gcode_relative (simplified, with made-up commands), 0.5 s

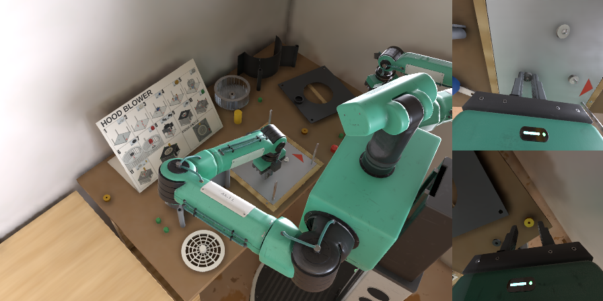R 179 -640 51, 0 -1 -100, -64 -77 1, 44. L 364 -107 25, -1 0 -100, -31 -95 0, 18. Base. Camera 52 632 1277, 32 -48 -81, -83 -55 0

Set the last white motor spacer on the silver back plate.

T2 G91 G1 X0.1 Y0.5 Z-5.0 A0.0 B0.0 C0.0 S28.7
